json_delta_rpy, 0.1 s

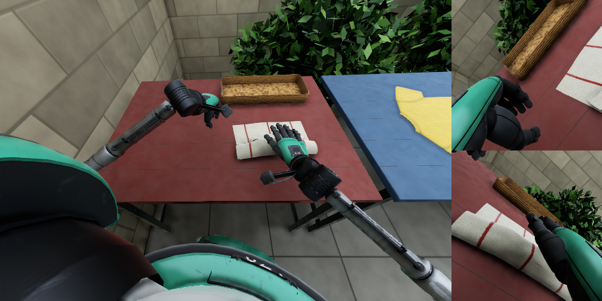R 457 -11 49, 32 15 -93, 86 37 36, 30, tips 55 104 75, 27 143 97, 4 154 102, -17 145 97, -40 122 85. L 488 240 109, 12 6 -99, -99 -3 -12, 31, tips 15 -24 124, 21 -70 125, 4 -69 125, -12 -70 121, -27 -71 109. Base. Camera 114 28 512, 53 24 -81, 36 -93 -4

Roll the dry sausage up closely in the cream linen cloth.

{"right": {"position": {"x": 0.2, "y": -0.5, "z": -9.6}, "grip": 0.30}}
